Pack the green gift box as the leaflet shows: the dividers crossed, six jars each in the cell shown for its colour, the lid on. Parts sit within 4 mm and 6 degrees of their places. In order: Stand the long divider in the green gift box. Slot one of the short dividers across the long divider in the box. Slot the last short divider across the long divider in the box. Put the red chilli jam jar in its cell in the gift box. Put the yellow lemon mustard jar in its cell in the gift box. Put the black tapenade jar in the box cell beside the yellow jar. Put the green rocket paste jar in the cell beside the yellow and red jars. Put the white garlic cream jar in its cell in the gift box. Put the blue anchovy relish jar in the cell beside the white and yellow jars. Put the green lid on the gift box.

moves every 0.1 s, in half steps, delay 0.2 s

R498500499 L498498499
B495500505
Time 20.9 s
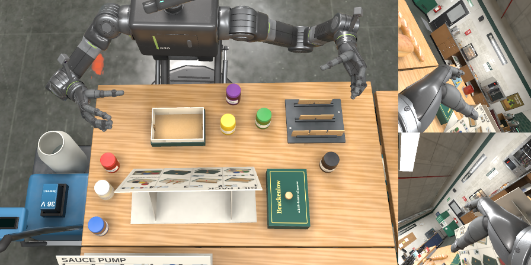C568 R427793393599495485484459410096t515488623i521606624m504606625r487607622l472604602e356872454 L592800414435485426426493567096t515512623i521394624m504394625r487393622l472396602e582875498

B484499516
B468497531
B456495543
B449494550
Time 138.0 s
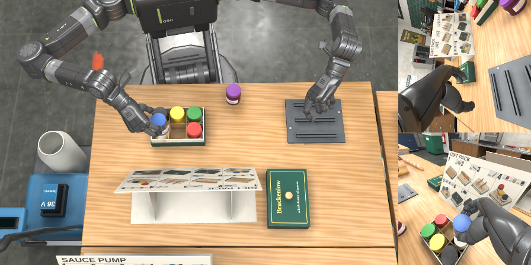C568 R455835399549585521539500408044t515515624i524574625m507574625r490542556l478542551e354817447 L584837405523587457588500548060t515491624i524416626m506416625r490460566l479461559e601826505

R527542507498484500500
R509538504
R500520502
hold
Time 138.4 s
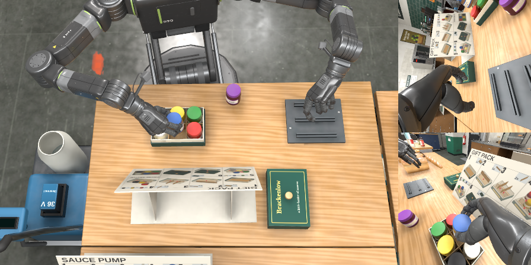C568 R465842401544585530556500417044t516515625i524574625m507574625r490543556l478542551e361821441 L584838405523587457588500548060t515491624i524416626m506416625r490460566l479461559e601826505

R498498501
hold
hold
Rt501525495m499488497
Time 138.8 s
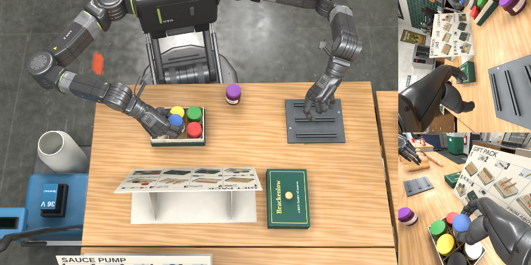C568 R465845401544584530557500418044t516515625i524574625m507574625r490543556l478542551e361822441 L584838406523587457588500548060t515491624i524416626m506416625r490460566l479461559e601826505

hold
hold
hold
R498504501500500502500
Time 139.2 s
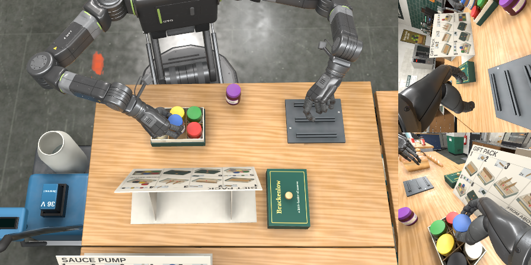C568 R465845401544584530557500417044t515515625i524574625m506574625r490543556l478542551e361822441 L584838405523587457588500548060t515491624i524416626m506416625r490460566l479461559e601826505

R498512501499500504500
R498516501
R498516501
R498520501
R498526501
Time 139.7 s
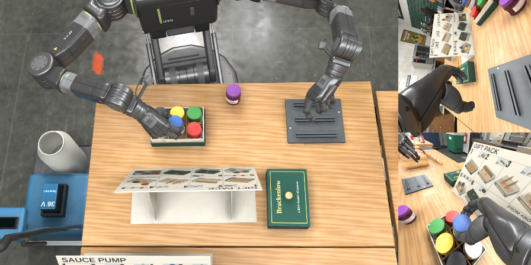C568 R465847401543585530557500417044t515515625i524574625m506574625r490543556l478542551e361823441 L584838405523587457588500548060t515491624i524416626m506416625r490460566l479461559e601826505

R498530501
R498534501
R498534501
R498532501
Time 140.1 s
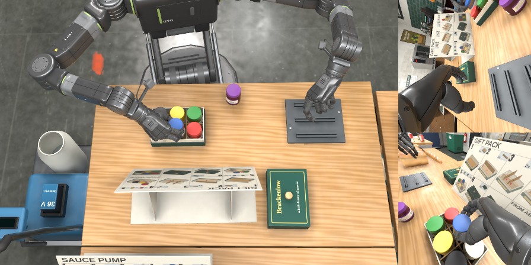C568 R465853401543585530556500417044t515515625i524574625m506574625r490543556l478542551e360826441 L584838405523587457588500548060t515491624i524416626m506416625r490460566l479461559e601826505

R497524503
R499512504e500500500
R500504502t501524495e500496500
hold
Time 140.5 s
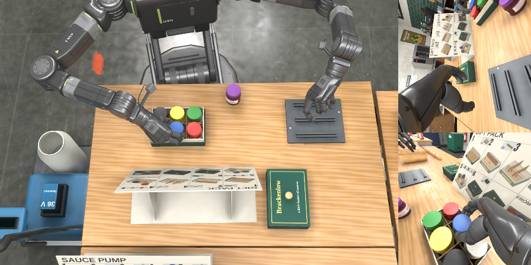C568 R465860401543585530557500418044t515515625i524574625m506574625r490543556l478542551e360829442 L584838405523587457588500548060t515491624i524416626m506416625r490460566l479461559e601826505

hold
hold
hold
Rt500513498i499494499m500494498 L495498495500494502500t500495500i499505500m500505500
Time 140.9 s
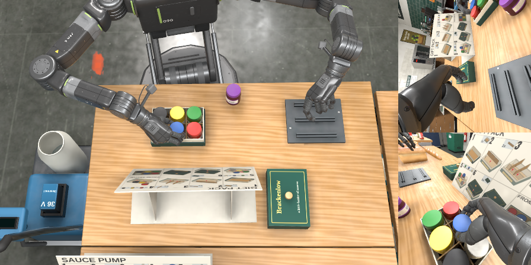C568 R465861401543585530557500417044t515515625i524574625m506574625r490543556l478542551e360828442 L584838406523587457588500548060t515491624i524416626m506416625r490460566l479461559e601826505

R498496501t500501500i500500501m500499500 L493498488500488506500
Rt500499500i500501500m500501500 L488500481499482512500t500495500i500505500m500505500
R498492501t500499500i500501500m500502500 L486500474500476516500t500496500i500505500m500505500
R498476501t500499500i500502500m500502500 L484502467501470521500t500496500
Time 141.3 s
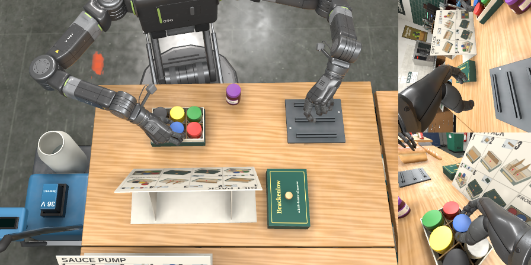C568 R465861401543585530557500417046t515513625i524575626m506575625r490543556l478542551e360828442 L583838404523588458585503552051t515487625i523421626m506420625r490460566l479461559e601826504

R494456500t500498500i500503500m500503500 L482500465501468521500t500498500m500501500
R481434495497498505500t500494500i500508500m500508500r500500503l500499503 L482502465499468520500t501491499i500505499m500505499r500500498l500500499
R461422490491496512500t500496500r500499504 L484500465499468520500t500499500i500501500m500501500r501500500l500501500
R437434482482494520500t500499500r500498507l501498506 L484502465501468521500i500499500r500500501l500500501
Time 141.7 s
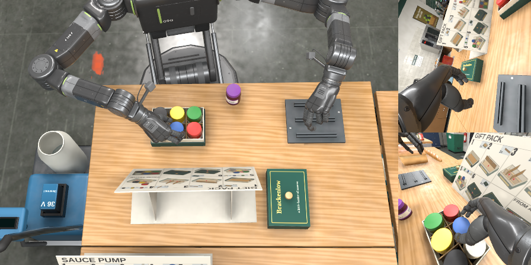C568 R465855401543585530557500418052t515511625i524578626m506578625r490543556l478542551e360827442 L580839397518591463571514569043t515483625i524425626m506424625r490460566l479461559e600827500

R415460476477492525500 L484502467501468521500r500500501
R402476471474490529500r500501503l500500503e470474528 L482502465498468522500m500499500
R402484471474490529500r500500502l500500502e470478530 L482502465499468520500
R404486472474490529500r500500502e472484530 L484502465501468521500
